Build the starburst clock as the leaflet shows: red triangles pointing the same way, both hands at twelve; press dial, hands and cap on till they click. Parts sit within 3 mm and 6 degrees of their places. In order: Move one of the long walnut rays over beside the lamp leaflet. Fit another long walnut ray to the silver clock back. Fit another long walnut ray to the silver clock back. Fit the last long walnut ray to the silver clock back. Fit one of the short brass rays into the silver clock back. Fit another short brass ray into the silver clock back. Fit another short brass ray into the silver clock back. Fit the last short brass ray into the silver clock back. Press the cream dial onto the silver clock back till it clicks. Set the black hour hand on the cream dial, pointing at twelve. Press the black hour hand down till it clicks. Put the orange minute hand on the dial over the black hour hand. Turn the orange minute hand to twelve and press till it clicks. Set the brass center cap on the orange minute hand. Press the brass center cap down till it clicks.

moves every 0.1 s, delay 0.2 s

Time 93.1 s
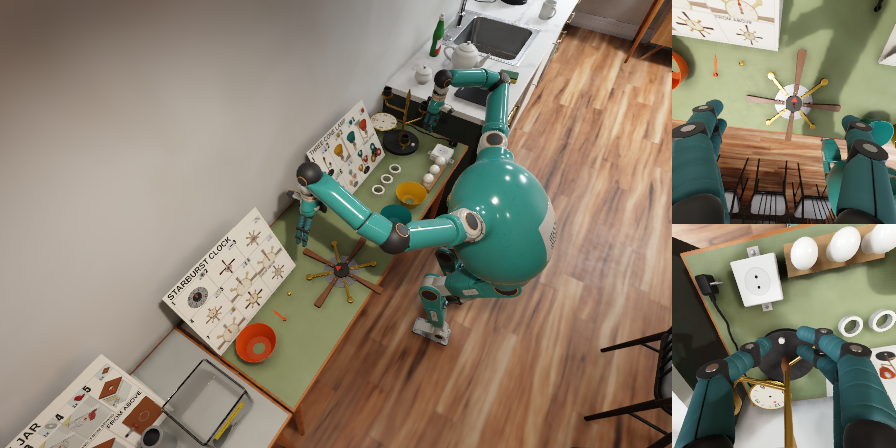C553 R610778603500600500434500425028t500477646i512522647m488522647e678739625 L482751444500600500547500588126t500575645i512426647m488426647e542724411

B497470498
B497471497
B497472497
B498473498
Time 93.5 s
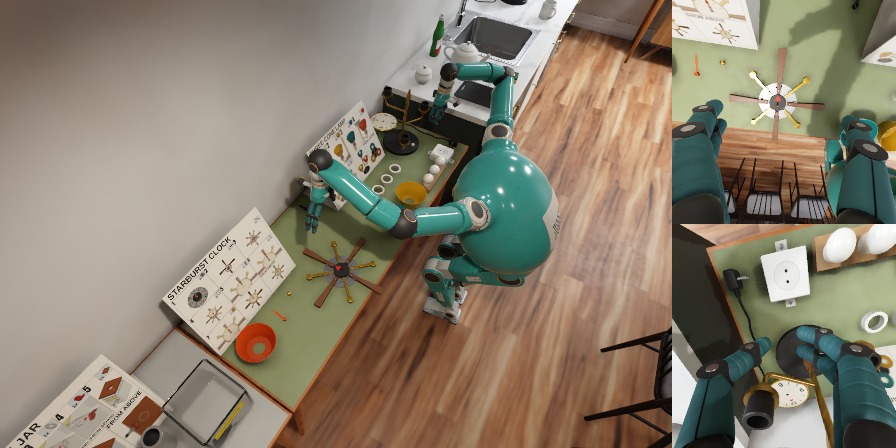C553 R619778614500600500434500425028t500477646i512522647m488522647e687739637 L489751456500600500548500588126t500575645i512426647m488426647e549724423

B498475499
B498476499
B498477498
B498478498
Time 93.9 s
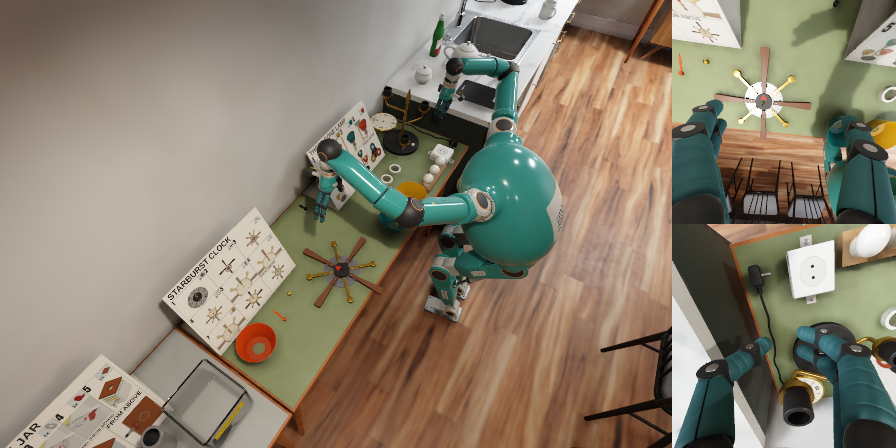C553 R626778624500600500433500425028t500477646i512522647m488522647e694739646 L496751467500600500548500588126t500575645i512426647m488426647e555724433

B498480498
B498482499
B498483499
B499485499
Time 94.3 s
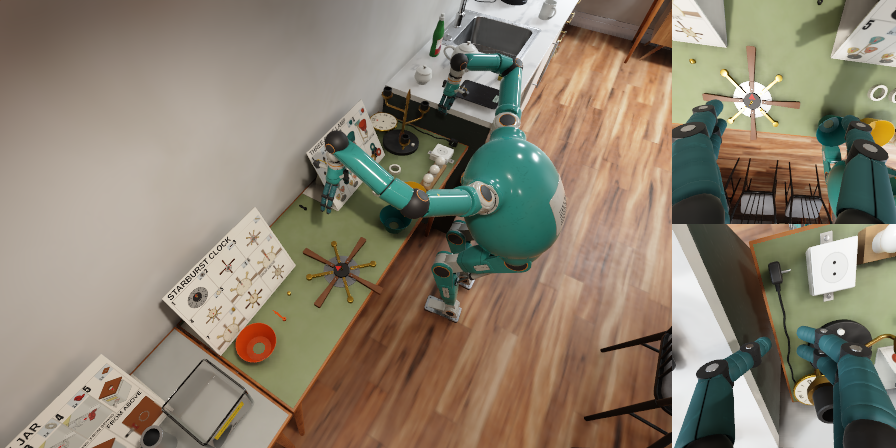C553 R631778632500600500433500426028t500477646i512522647m488522647e700739653 L501751475500600500549500587126t500575645i512426647m488426647e560724441

B499487499
B499488499
B499490499
B499492499
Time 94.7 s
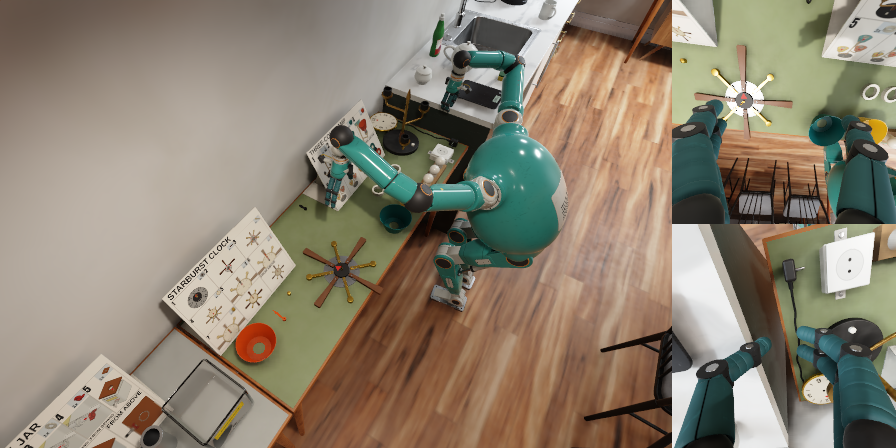C553 R635778637500600500433500426028t500477646i512522647m488522647e704739658 L504751481500600500549500587126t500575645i512426647m488426647e563724447

B500493500
B500495500
B500497500
hold
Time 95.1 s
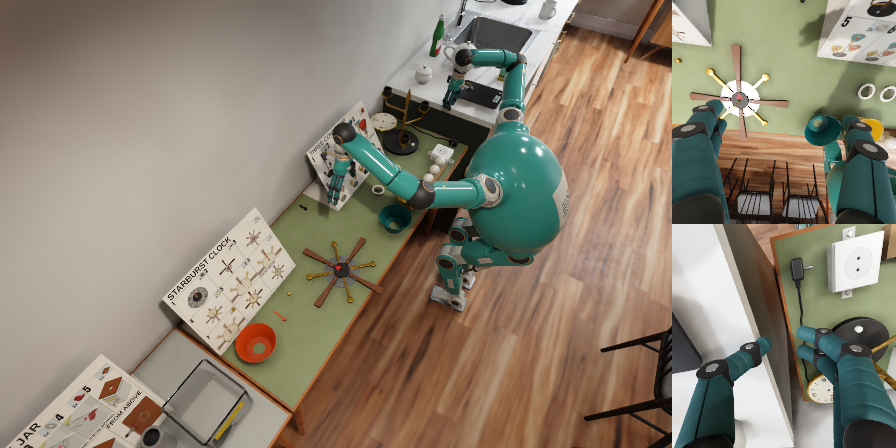C553 R637778640500600500433500426028t500477646i512522647m488522647e706739661 L506751484500600500549500587126t500575645i512426647m488426647e565724450

hold
hold
hold
R497500503
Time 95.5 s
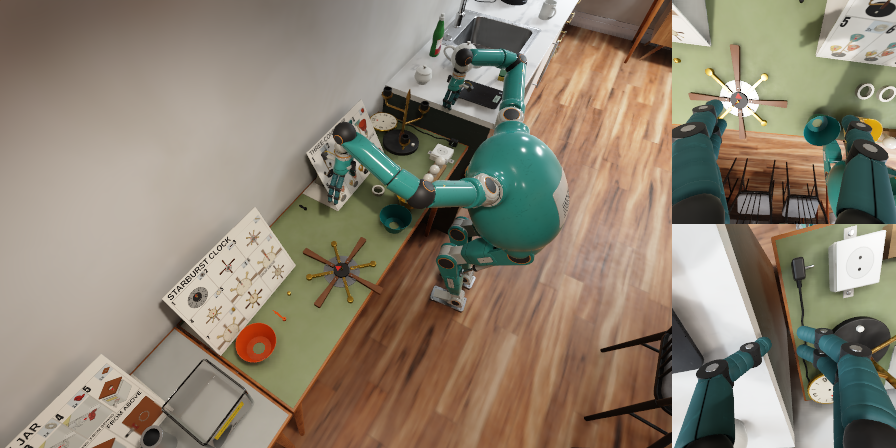C553 R637778640500600500433500426028t500477646i512522647m488522647e706739661 L506751484500600500549500587126t500575645i512426647m488426647e565724450

R491500508
R479500517
R467499527
R459500532
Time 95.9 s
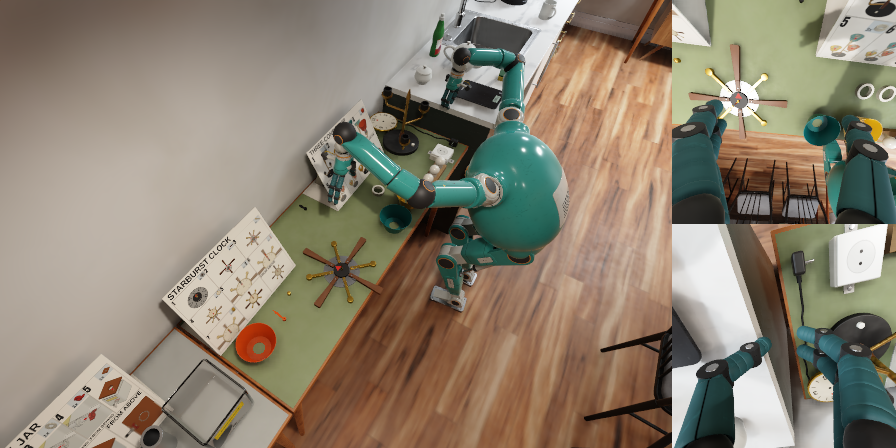C553 R633778644500600500433500426028t500477646i512522647m488522647e702740662 L506751484500600500549500587126t500575645i512426647m488426647e565724450

R456501533
R453501533e456505502
R452501531
R450502528
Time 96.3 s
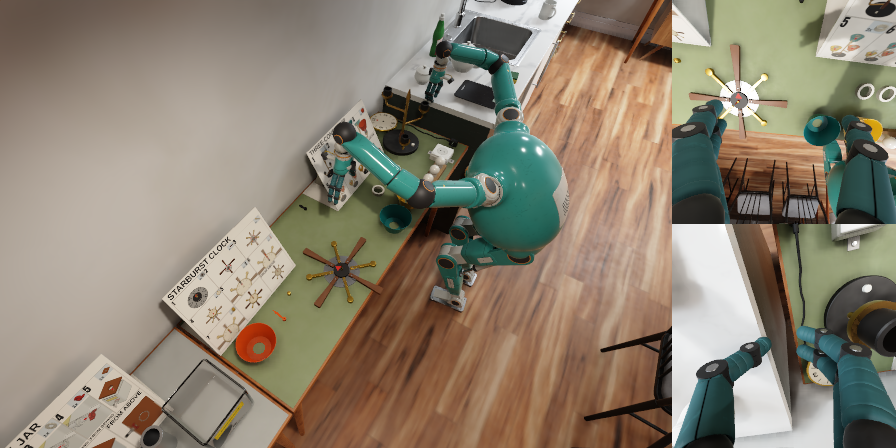C553 R614778658501600499433500426028t500477646i512522647m488522647e683743665 L506751484500600500549500587126t500575645i512426647m488426647e565724450

R448506524
R447510518
R447515511
R449522501
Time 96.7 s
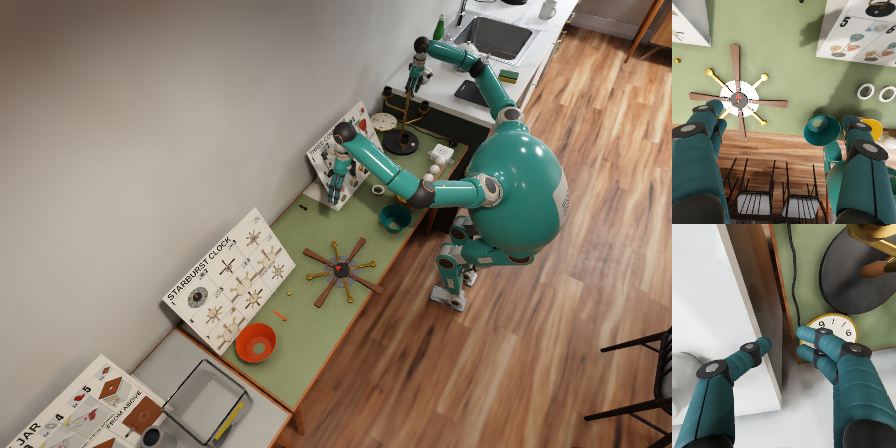C553 R591781669501600499433500426028t500477646i512522647m488522647e660746661 L506751484500600500549500587126t500575645i512426647m488426647e565724450

R452528493
R460533487
R468537483e478514487
R478539482e488515493
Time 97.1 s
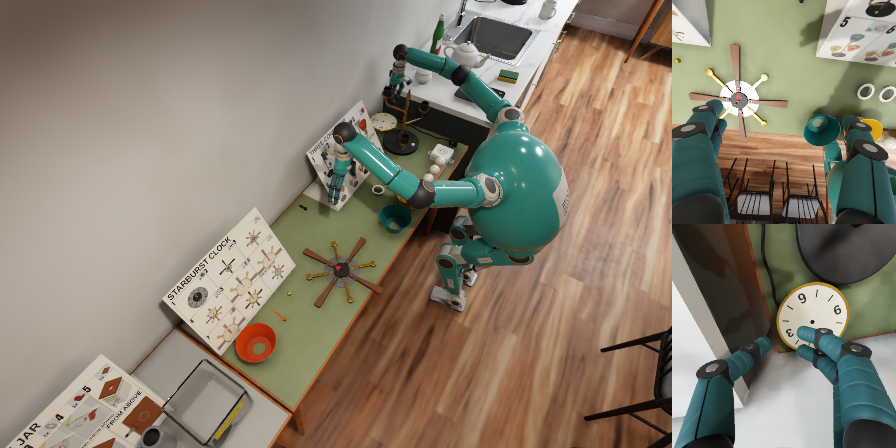C553 R571792667501600499433500426028t500477646i512522647m488522647e641751653 L506751484500600500549500587126t500575645i512426647m488426647e565724450

R485536484
R492528489
R496521493
R499512496
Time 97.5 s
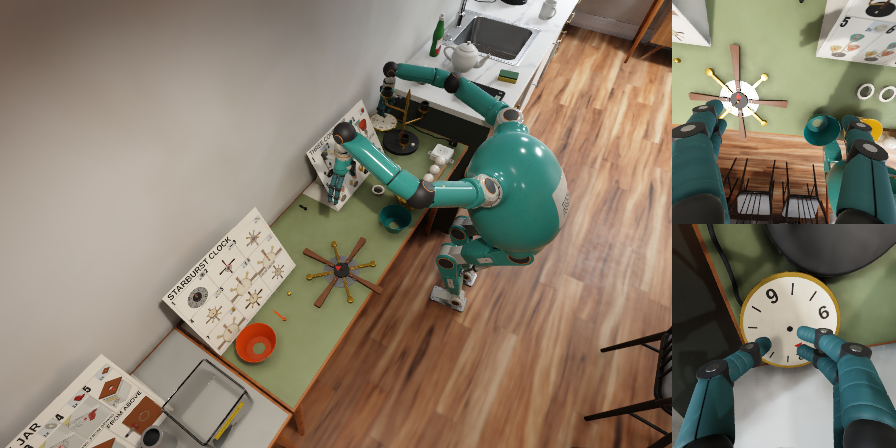C553 R564808661501600500433500426028t500477646i512522647m488522647e637758650 L506751484500600500549500587126t500575645i512426647m488426647e565725450

R500506498
hold
hold
hold
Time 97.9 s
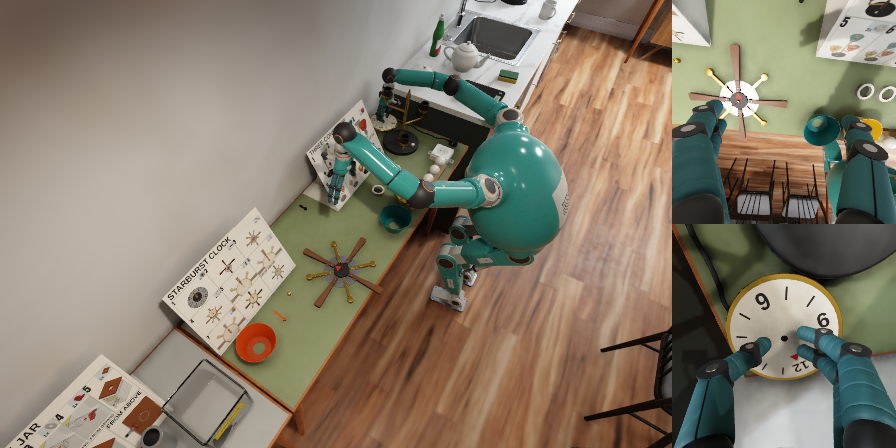C553 R563811659500600500433500426028t500477646i512522647m488522647e637760651 L506751484500600500549500587126t500575645i512426647m488426647e565725450

Rt500495501i500504501m500504501
Rt500475503i500524503m500524503
Rt500447497i500550499m500550499
Rt500434484i500563489m500563489
Rt500447479i500553482m500553483
Rt500468481i500536480m500536480
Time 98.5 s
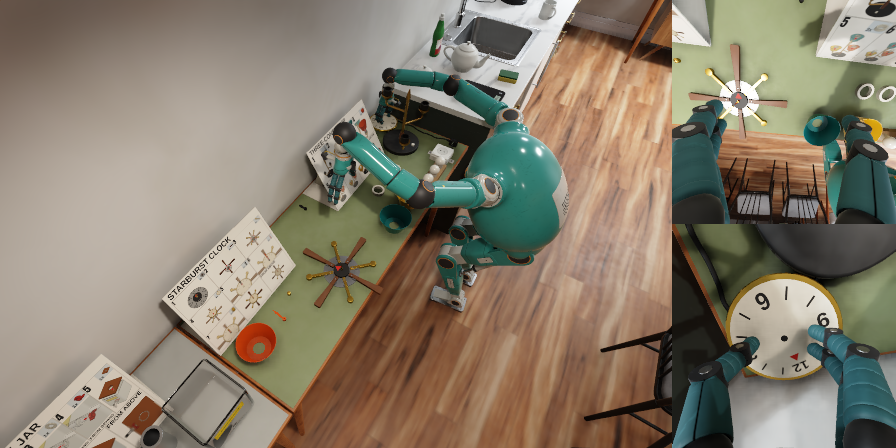C553 R563811659500600500433500426096t500442648i512555650m488555650e637760651 L506751484500600500549500587126t500575645i512426647m488426647e565725450

Ri500519487m500519487
hold
Rt500494494
hold
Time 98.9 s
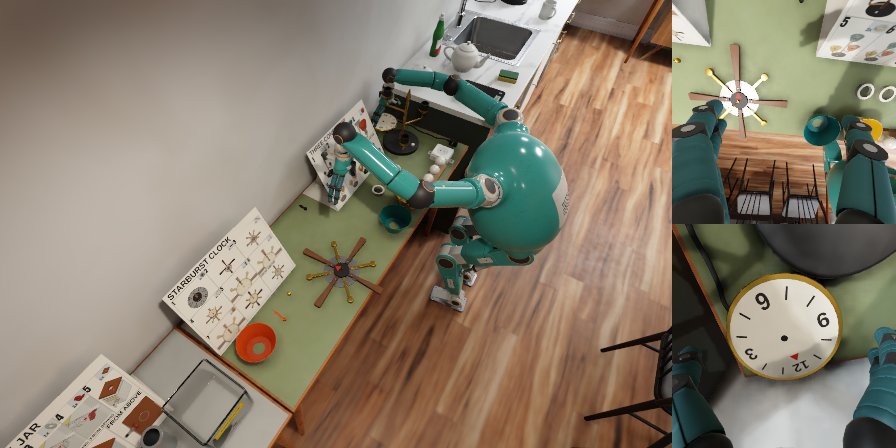C553 R563811660500600500433500426126t500401629i512601630m488601630e637760651 L506751484500600500549500587126t500575645i512426647m488426647e565725450

R499502500500499500500t500505504i500494504m500494504
R499507501500498500500m500494504
R499511501500498500500
R500512500t500505505i500495503m500495503
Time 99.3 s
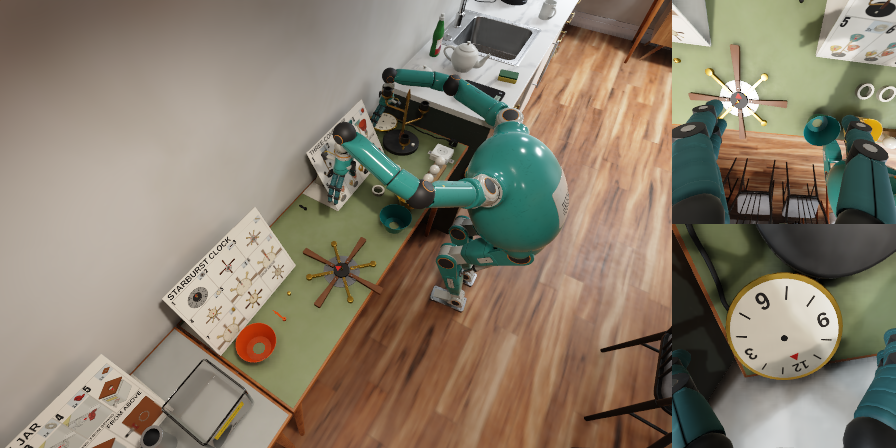C553 R563812660500600500434500425126t500400627i512600630m488600630e637760651 L506751484500600500549500587126t500575645i512426647m488426647e565725450

R500513500t500505504i500495502m500495502
R500512501t500505505i500495503m500495503
R500508500t500506505i500495503m500495503
Rt500506505i500495504m500495504
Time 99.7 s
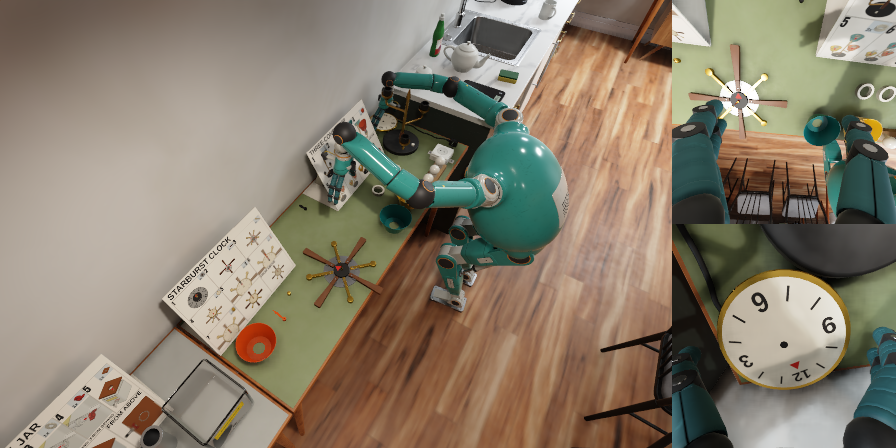C553 R563818660500600500435500424126t500406633i512593634m488593634e637763651 L506751484500600500549500587126t500575645i512426647m488426647e565725450

Rt500509506i500495504m500494504
Rt500508505i500495504m500495504
Rt500508505i500494504m500495504
Ri500494504m500495503
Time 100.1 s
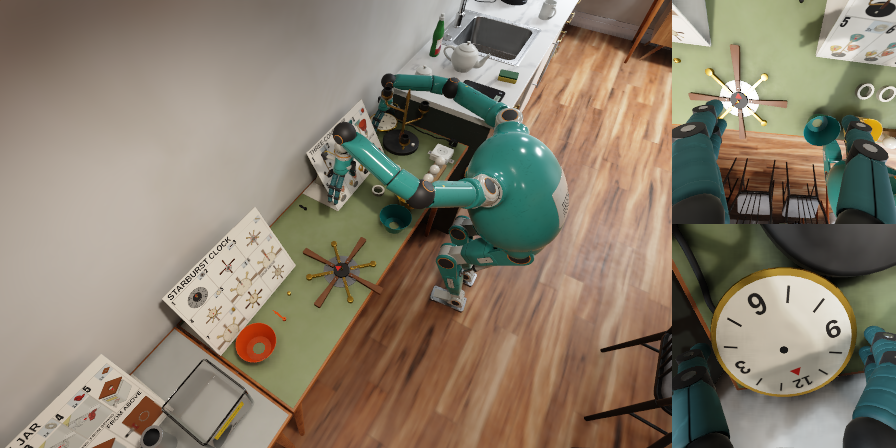C553 R563819660500600500435500424126t500414639i512588638m488587638e637764651 L506751484500600500549500587126t500575645i512426647m488426647e565725450

Rt500499500i500494504m500494504
Rt500498498i500495503m500494503
Rt500504502i500497501m500497501
Rt500513505i500492503m500492503
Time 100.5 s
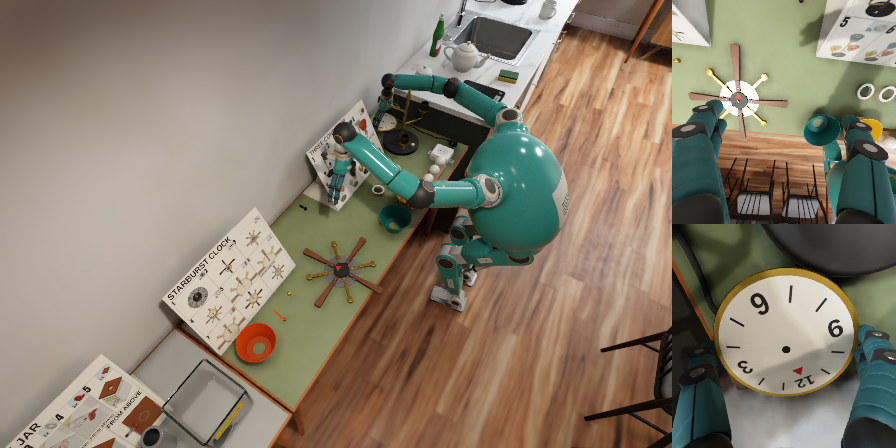C553 R563819660500600500435500424126t500417642i512582642m488583642e637763651 L506751484500600500549500587126t500575645i512426647m488426647e565725450

Rt500521508i500487505m500487505
Rt500522508i500485506m500485506
Rt500520507i500484506m500484506
R500500500
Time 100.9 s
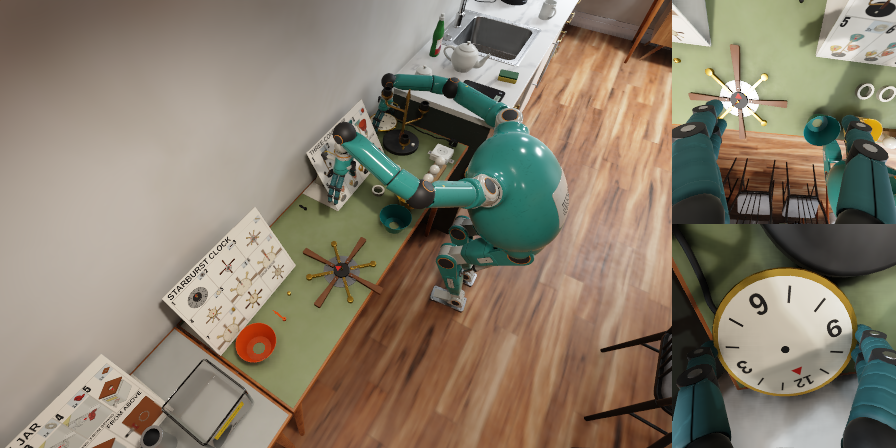C553 R563819660500600500435500424126t500420643i512580643m488581642e637763651 L506751484500600500549500587126t500575645i512426647m488426647e565725450

R500498500
R500491500
R501481501
R504471502
R507461503
R509456505e507476502
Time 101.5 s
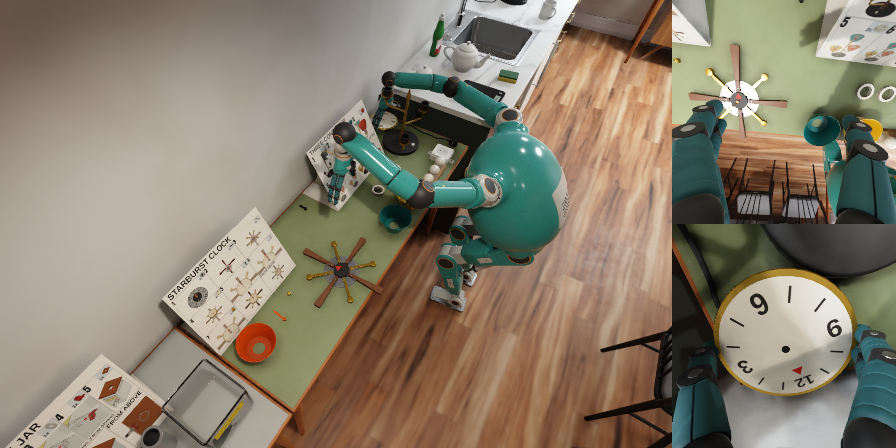C553 R564813660500600500435500424126t500421643i512580643m488581642e637760651 L506751484500600500549500587126t500575645i512426647m488426647e565725450

R511453507 Le501498498
R513453510
R514454513
R517458514
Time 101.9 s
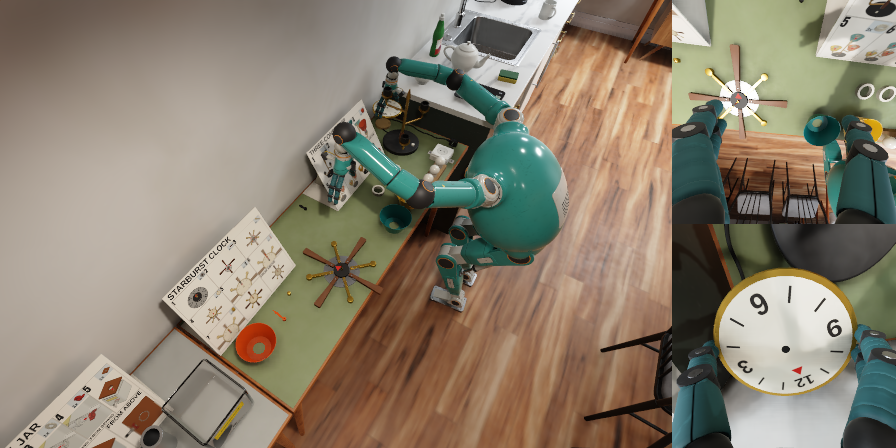C553 R568793663500600500435500424126t500421643i512580643m488581642e641749652 L506751484500600500549500587126t500575645i512426647m488426647e565724450

R520457513
R527461508e521478506
R535468501e534475511
R540476493e544478513
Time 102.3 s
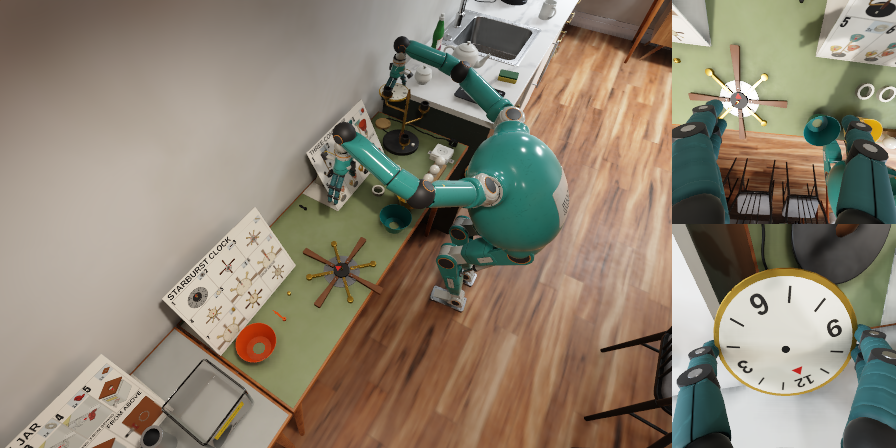C553 R576774668500600500435500424126t500421643i512580643m488581642e646740653 L506751484500600500549500587126t500575645i512426647m488426647e565724450

R542485485500500500500e545487514
R543491479t500518506i500484506m500483506e545494513
R543495475e542499511
R542497473e539500508
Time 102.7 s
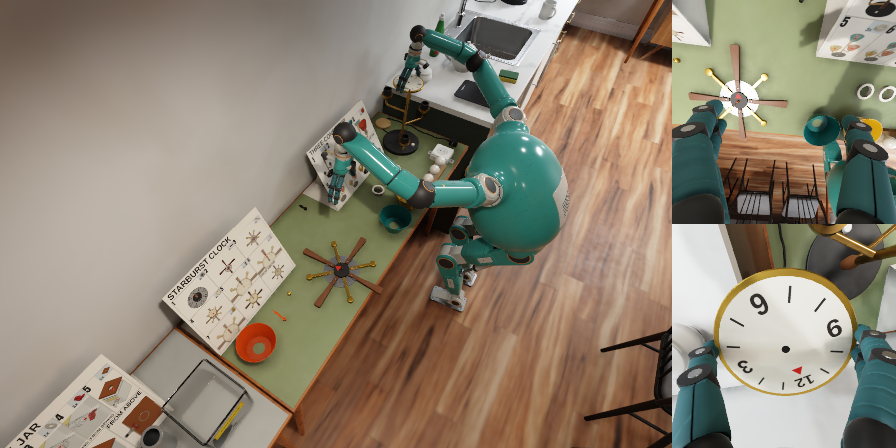C553 R594765664499600501435500424126t500421643i512580643m488581642e666733659 L506751484500600500549500587126t500575645i512426647m488426647e565724450

R541498473e537500505
R541498472e535500503
R540499472
R535499474
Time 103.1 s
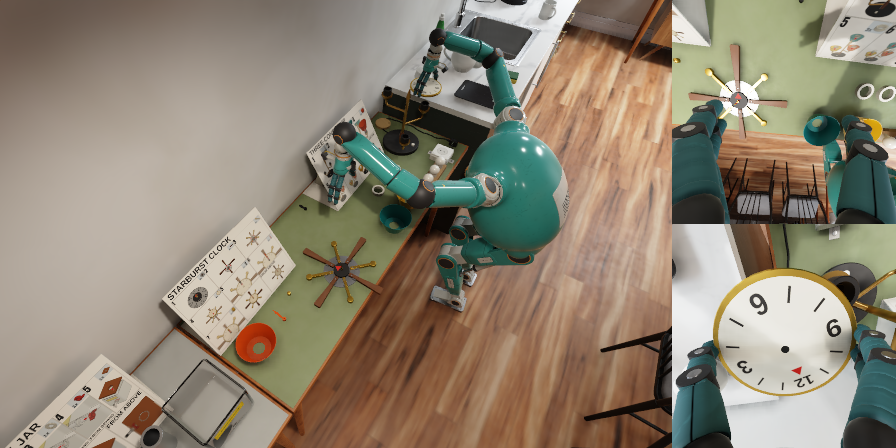C553 R613764652499600501435500424126t500420643i512580643m488580642e683733662 L506751484500600500549500587126t500575645i512426647m488426647e565724450

R529500477
R521500483
R512500491
R504500496
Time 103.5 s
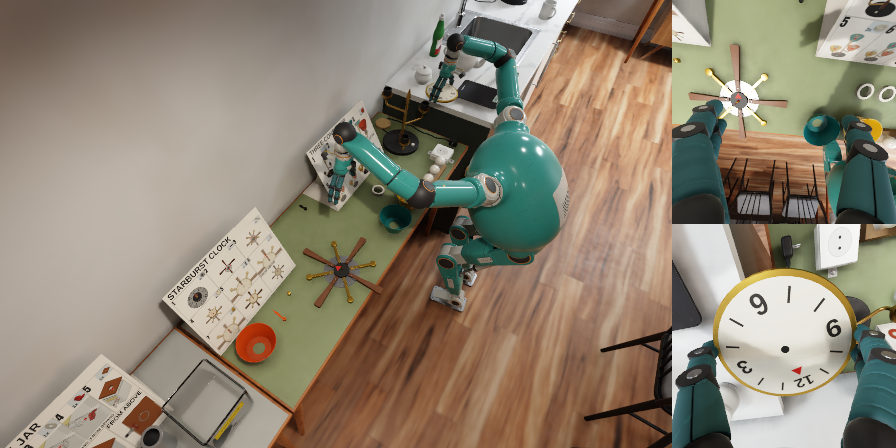C553 R627764641499600501435500424126t500420643i512580643m488580642e694734662 L506751484500600500549500587126t500575645i512426647m488426647e565724450

R501500499
hold
hold
hold
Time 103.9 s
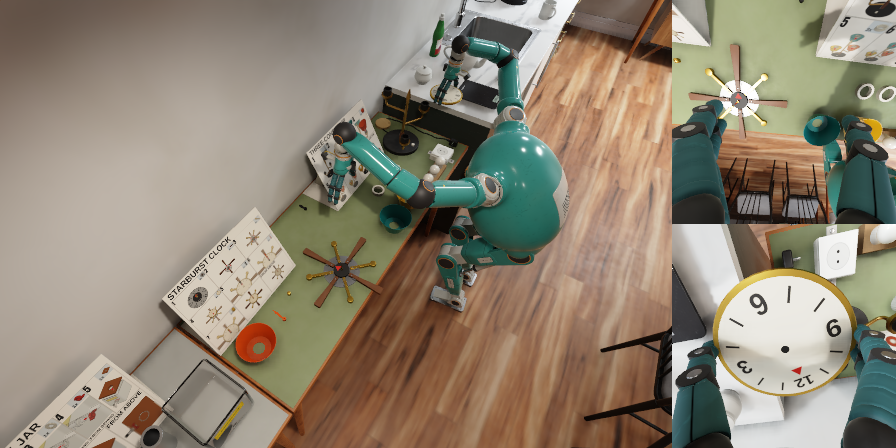C553 R629764640500600500434500424126t500420643i512580643m488580642e695734661 L506751484500600500549500587126t500575645i512426647m488426647e565724450

B500501500
B500503500
B500505501
B500507501
B500509501
B501511501
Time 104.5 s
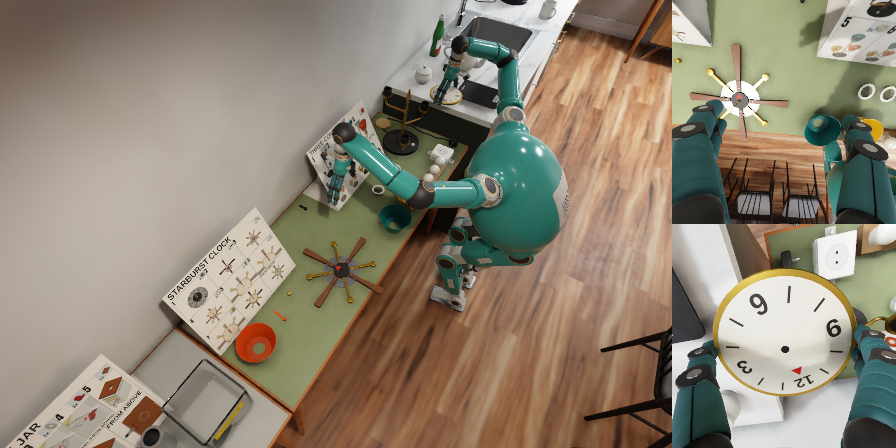C553 R628764638500600500435500424126t500420643i512580643m488580642e693734660 L505751482500600500549500587126t500575645i512426647m488426647e564724448

B501513501
B501515501
B500517501
B500519502
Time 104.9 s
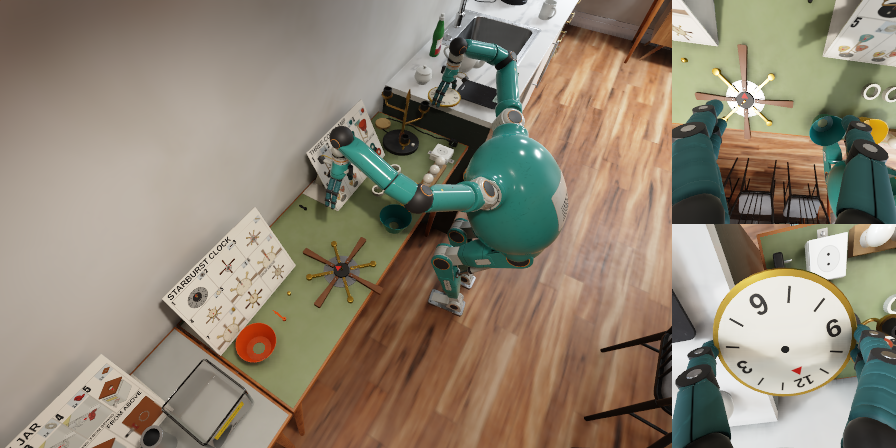C553 R625764634500600500435500424126t500420643i512580643m488580642e690734655 L502751477500600500549500587126t500575645i512426647m488426647e561724443

B501521502
B501523502
B501524502
B501525503
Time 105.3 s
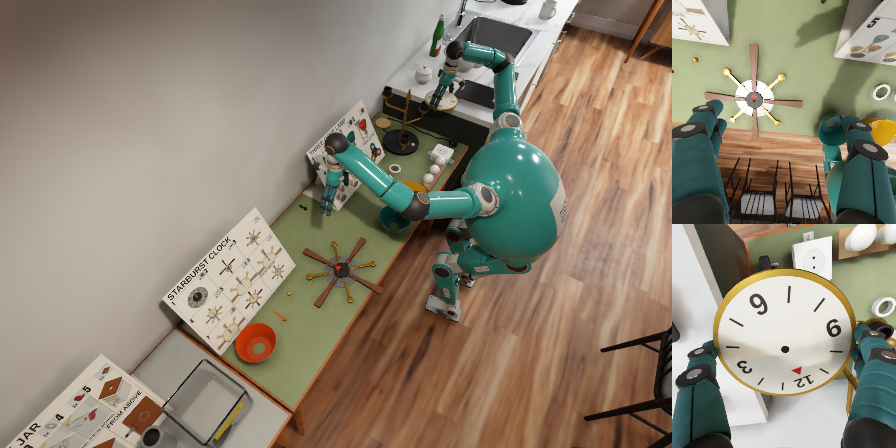C553 R620764626500600500435500424126t500420643i512580643m488580642e684734647 L498751469500600500548500588126t500575645i512426647m488426647e557724434

R500499500 B501527503
B501529503
Rt500518506m500482506 B501530502
B501531503
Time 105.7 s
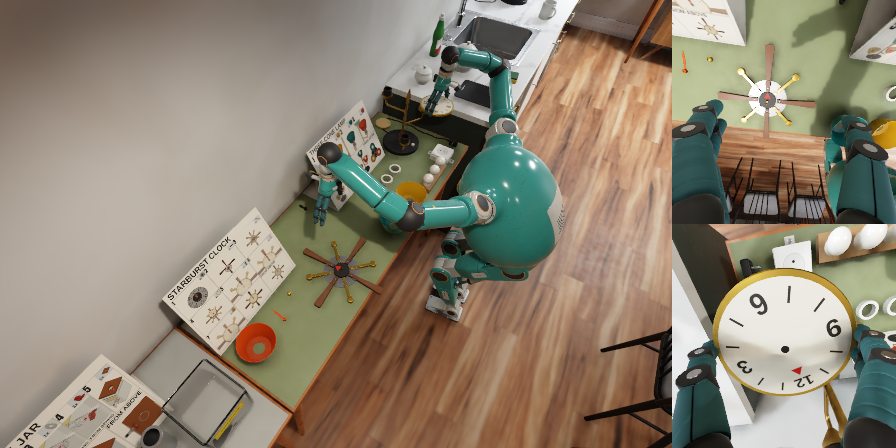C553 R613764616500600500436500423126t500420643i512580643m488580642e677734637 L492751458500600500548500588126t500575645i512426647m488426647e551724423

B501533503
B501534503
B501535503
B501536503
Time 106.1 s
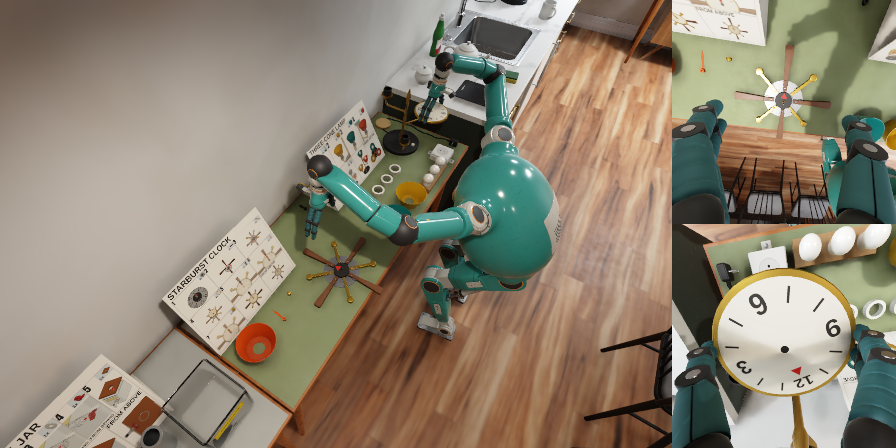C553 R605764603500600500437500423126t500419642i512579643m488580643e668734625 L486751444500600500547500588126t500575645i512426647m488426647e544724410

B501536503
B501537504
B501538504
B501538504
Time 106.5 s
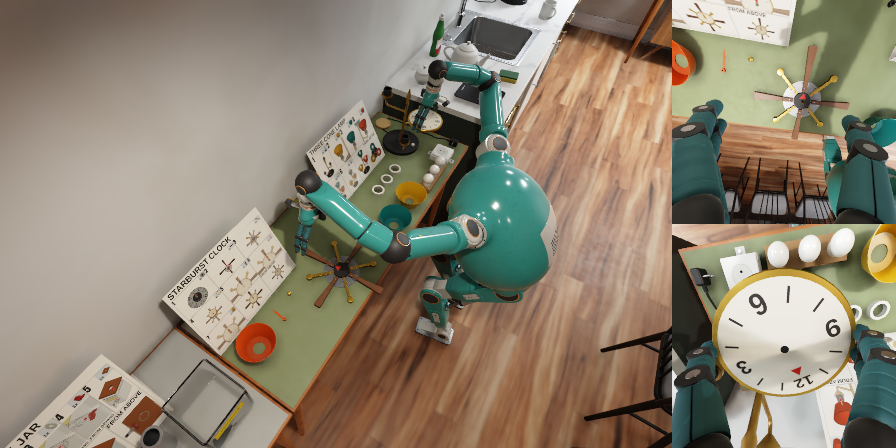C553 R596764589500600500437500422126t500419642i512579643m488580643e659734611 L478751428500600500546500589126t500575645i512426647m488426647e537724394

B501539503
B501539503
B501540504
B501540504
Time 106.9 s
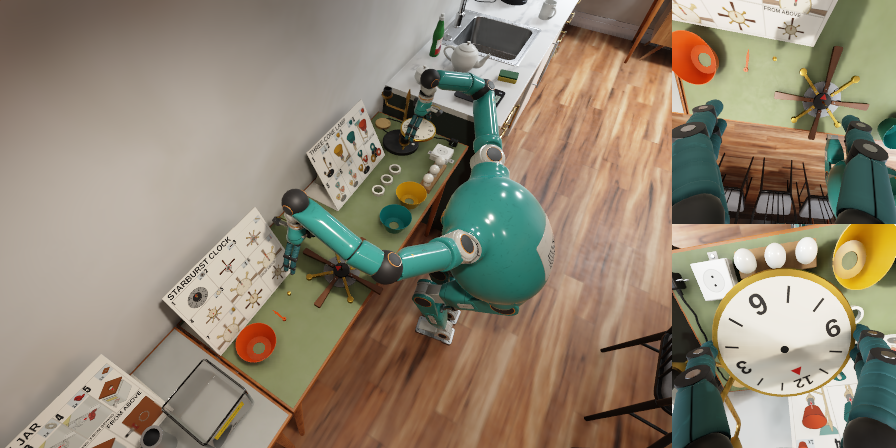C553 R586764573500600500438500421126t500419642i512579643m488580643e649734596 L470751411500600500545500589126t500575645i512426647m488426647e530724378

B502540504
B502540504
B501539504
B501539503
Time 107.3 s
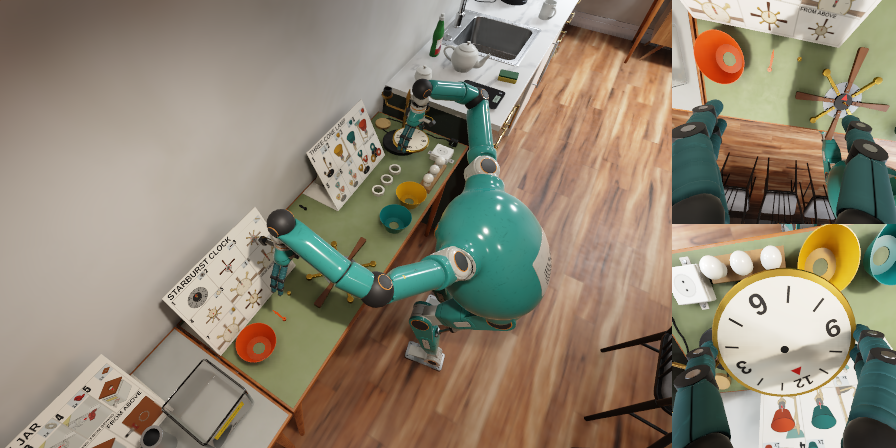C553 R576764557500600500439500421126t500419642i512579643m488580643e638734580 L462751393500600500544500590126t500575645i512426647m488426647e522724361

Rt500519507i500486505m500483506 B501539503
B501539504
B501538504
B501537503
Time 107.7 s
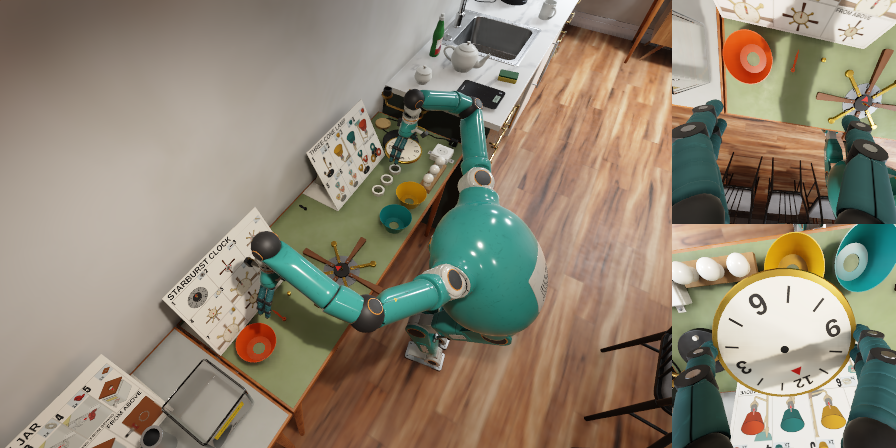C553 R567764541500600500440500420126t500419642i512579643m488580643e629734565 L454751376500600500543500590126t500575645i512426647m488426647e515724344

B501536503
B501536503
B501535503
B501533503
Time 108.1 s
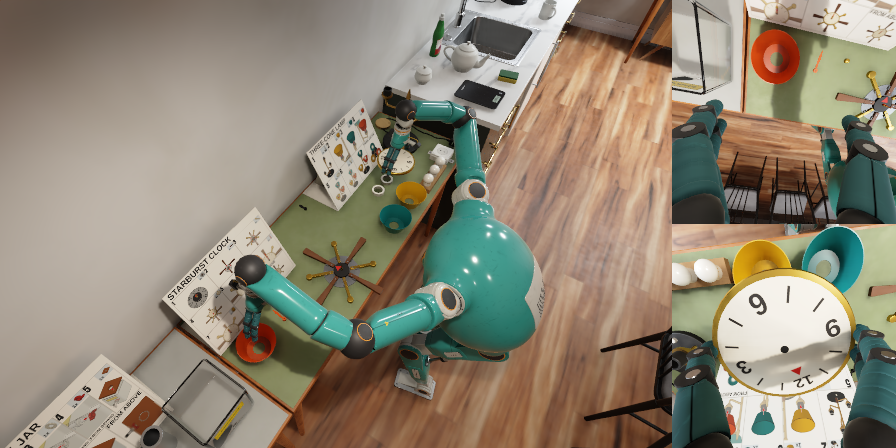C553 R558764525500600500441500419126t500419642i512579643m488580643e620734551 L448751360500600500542500591126t500575645i512426647m488426647e508724329

B501532504
B501531503
B501530503
B501528503
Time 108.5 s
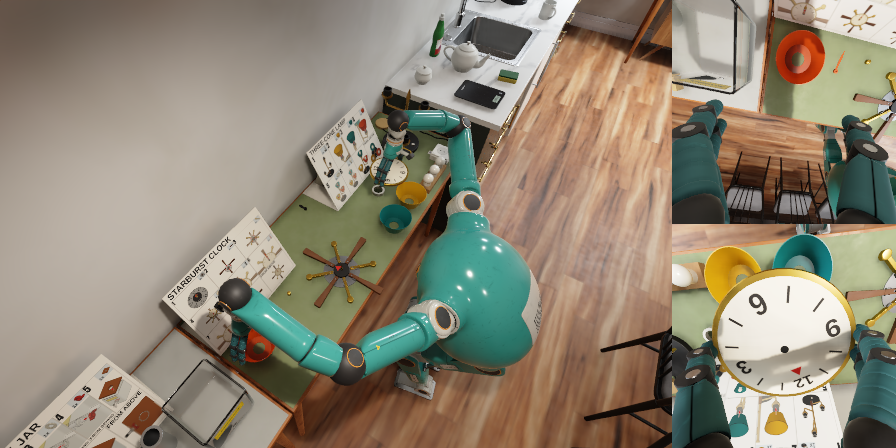C553 R550764512500600500442500419126t500419642i512579643m488580643e612734538 L441751345500600500541500591126t500575645i512426647m488426647e502724315

B501527502
B501525502
B501523502
B501522502
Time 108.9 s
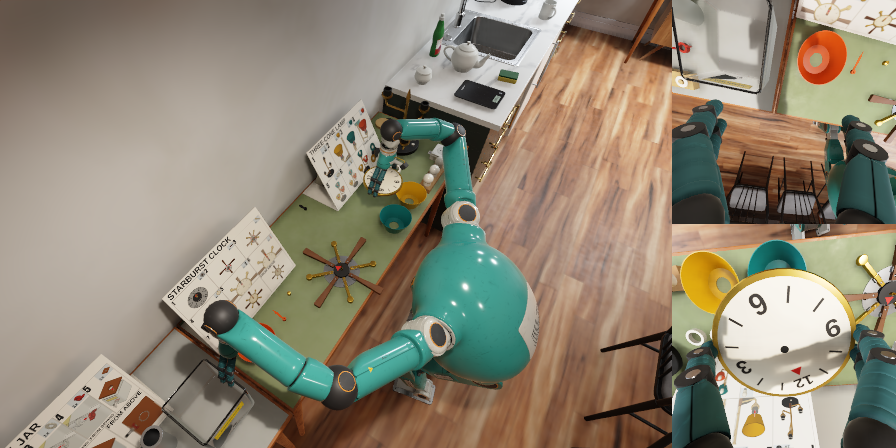C553 R544764500500600500442500418126t500419642i512579643m488580643e606734527 L436751332500600500540500591126t500575645i512426647m488426647e498724303

B501520502
B500518502
B500516502
B501515501
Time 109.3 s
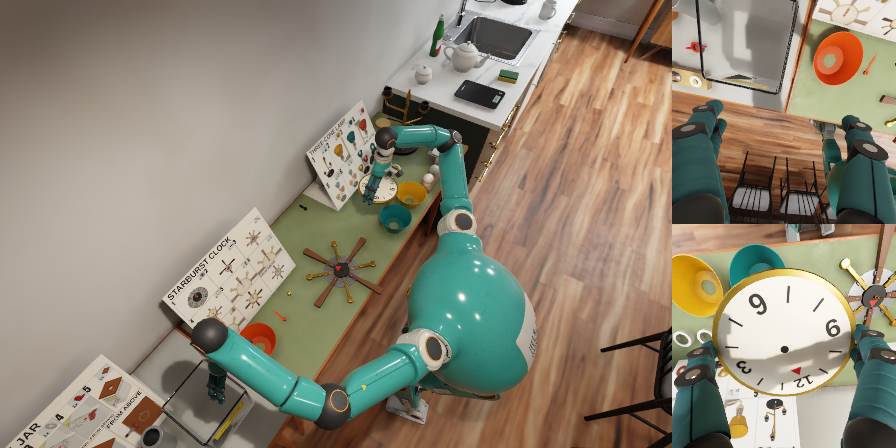C553 R539764491500600500443500418126t500419642i512579643m488580643e601734519 L432751323500600500540500592126t500575645i512426647m488426647e494724295

B501513501
B500510501
Ri500487504 B500508501
B500506500
